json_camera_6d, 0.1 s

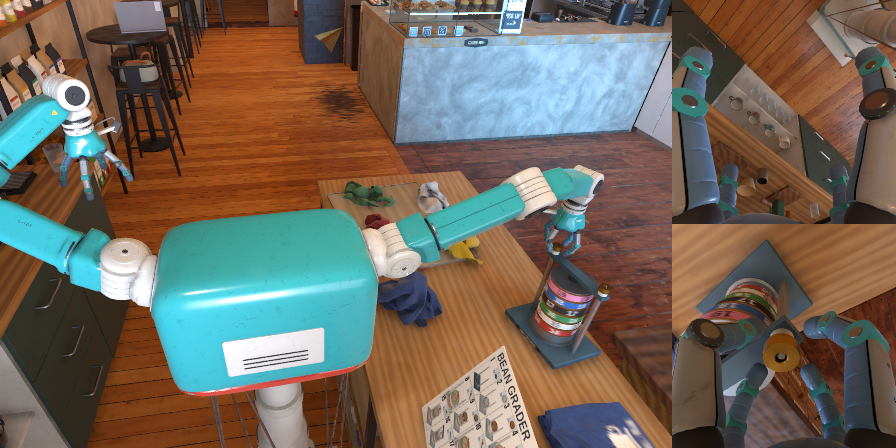R 637 62 1277, -3 80 59, 90 -24 36, 46, tips 0 -29 123, 29 0 123, 0 30 123, -29 0 123. L -573 -106 1065, -2 81 59, 98 -11 17, 126, tips 0 73 123, 73 0 123, 0 -73 123, -73 0 123. Base. Camera 1073, 2 -81 -59
{"right": {"position": [0.637, 0.062, 1.277], "rotation": [-0.433, -0.545, 0.718, 0.901, -0.235, 0.365], "gripper": 0.046, "thumb": [0.000, -0.029, 0.123], "index": [0.029, 0.000, 0.123], "middle": [0.000, 0.030, 0.123], "ring": [-0.029, 0.000, 0.123]}, "left": {"position": [-0.573, -0.106, 1.065], "rotation": [-0.203, -0.580, 0.789, 0.979, -0.107, 0.173], "gripper": 0.126, "thumb": [0.000, 0.073, 0.123], "index": [0.073, 0.000, 0.123], "middle": [0.000, -0.073, 0.123], "ring": [-0.073, 0.000, 0.123]}, "base": [0.000, 0.000, 0.000]}

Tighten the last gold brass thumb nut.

{"right": {"position": [0.637, 0.062, 1.277], "rotation": [-0.432, -0.545, 0.718, 0.901, -0.235, 0.364], "gripper": 0.036, "thumb": [0.000, -0.021, 0.123], "index": [0.022, 0.000, 0.123], "middle": [0.000, 0.023, 0.123], "ring": [-0.021, 0.000, 0.123]}, "left": {"position": [-0.574, -0.106, 1.065], "rotation": [-0.203, -0.580, 0.789, 0.979, -0.107, 0.173], "gripper": 0.126, "thumb": [0.000, 0.073, 0.123], "index": [0.073, 0.000, 0.123], "middle": [0.000, -0.073, 0.123], "ring": [-0.073, 0.000, 0.123]}, "base": [0.000, 0.000, 0.000]}
